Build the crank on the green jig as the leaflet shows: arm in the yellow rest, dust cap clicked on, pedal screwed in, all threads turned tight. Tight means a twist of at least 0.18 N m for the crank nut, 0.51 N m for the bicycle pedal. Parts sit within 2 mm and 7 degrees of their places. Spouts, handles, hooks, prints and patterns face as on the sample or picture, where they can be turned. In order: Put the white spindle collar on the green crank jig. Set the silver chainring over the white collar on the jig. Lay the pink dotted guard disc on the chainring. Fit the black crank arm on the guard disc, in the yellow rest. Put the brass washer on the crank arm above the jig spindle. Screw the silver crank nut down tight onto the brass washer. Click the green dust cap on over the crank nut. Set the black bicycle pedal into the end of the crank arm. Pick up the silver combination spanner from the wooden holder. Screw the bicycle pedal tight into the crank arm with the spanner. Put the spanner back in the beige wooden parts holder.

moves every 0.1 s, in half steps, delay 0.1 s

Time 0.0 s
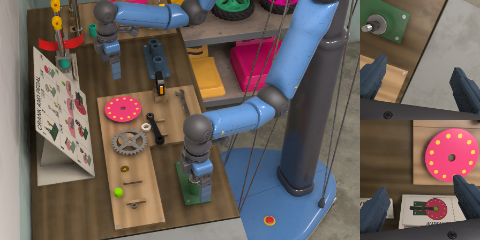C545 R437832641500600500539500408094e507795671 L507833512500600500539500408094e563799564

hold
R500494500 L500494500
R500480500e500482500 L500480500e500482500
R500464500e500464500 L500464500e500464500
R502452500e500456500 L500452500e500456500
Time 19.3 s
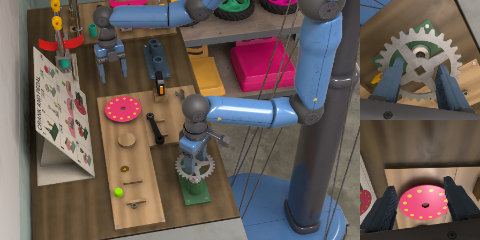C545 R437849647507598481593500536068e512780657 L506838537500600500444500417048e584793551

L500510500
L500518498
L502514498
hold
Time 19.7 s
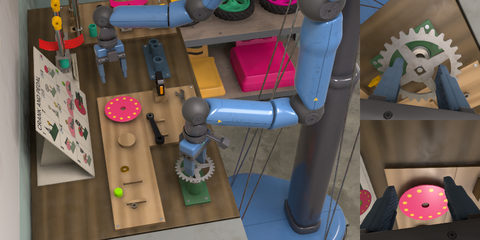C545 R437849647507598481593500536068e512780657 L506841537500600500444500417048e584793551

hold
hold
L500506500
L500516500
L500518500
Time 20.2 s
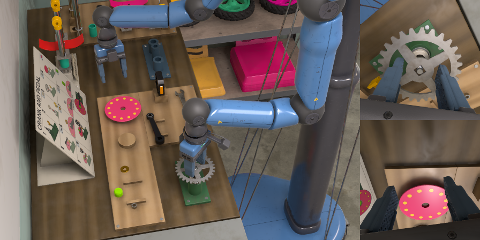C545 R437849647507598481593500536068e512780657 L506842537500600500444500417048e584793551

L500516500
L500518500
L500522500
L500522500
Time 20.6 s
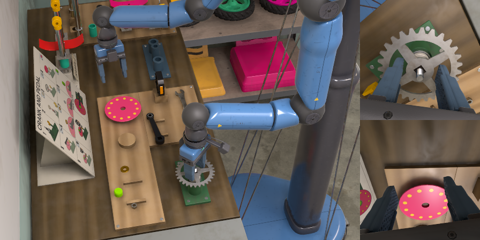C545 R437849647507598481593500536068e512780657 L506846537500600500444500417048e585793551

L500520500
hold
L500502500
hold
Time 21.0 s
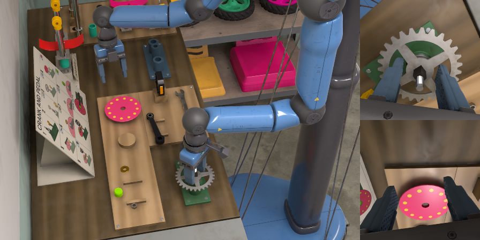C545 R437849647507598481593500536068e512780657 L506850537500600500444500417048e585793551

hold
L500498500
hold
hold
hold
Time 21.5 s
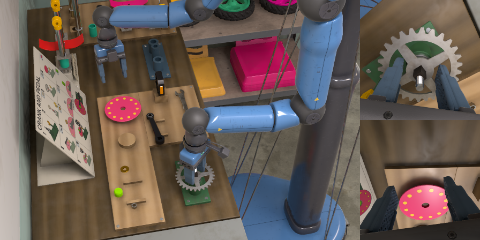C545 R437849647507598481593500536068e512780657 L506850537500600500444500417048e585793551

L500500500500500500510
L500500500500500500506
hold
hold
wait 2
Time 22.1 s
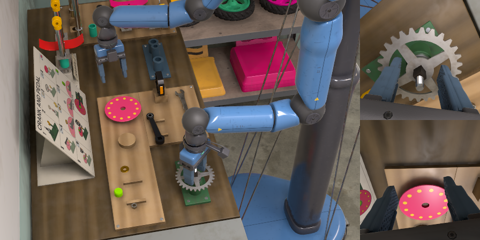C545 R437849647507598481593500536068e512780657 L506850537500600500444500417054e585793551

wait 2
R500502498500498500500 L494474509502502500500
R501504494 L484450522502504500514
R499506494500498500500 L465452547504508503500
R499508494500496500500 L447468570506514503500
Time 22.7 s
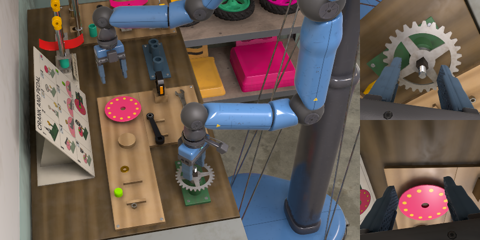C545 R437849646508598481593500536068e512780656 L504845539500600501443500418054e583793550

R499510494500496500500 L439484581506516503500
R499512492500496500500 L438496585506516503500
R497512491500496500500 L438508585508518503500
R500510490500496500500 L439516583507518505500
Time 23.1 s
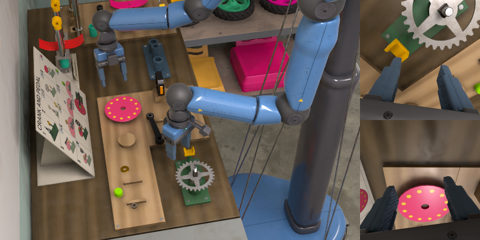C545 R437852645508598481592500539068e511780656 L492841556498600504434502425055e572793550

R500510490500494500500 L441522583507516505500
R500512490500494500500 L441524583507516505500
R500512490500496500500 L439526581507516505500
R499510492500496500500 L439528581505516505500
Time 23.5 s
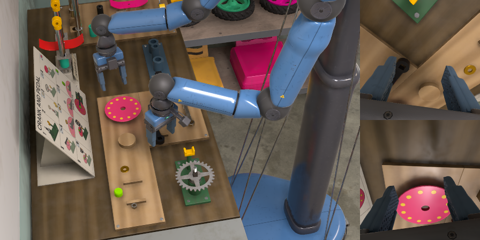C545 R437854643509598481590500543068e509779655 L478845574495599510425503434068e560791554

R499508494500496500500 L441528583505516507500
R499508494500496500500 L441528581507516507500
R499508494 L441528579507516507500
R501506494500498500500 L442528577505514507500
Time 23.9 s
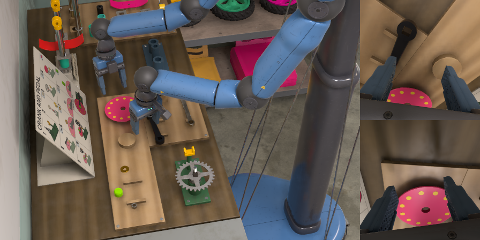C545 R436857641510598482589499545068e508778654 L465851592493599514417502444068e545786560

R501504494 L450526564505512505500
R499502496498498500500 L463524546503510505500
R500502498 L482514523
L495504507502502502500
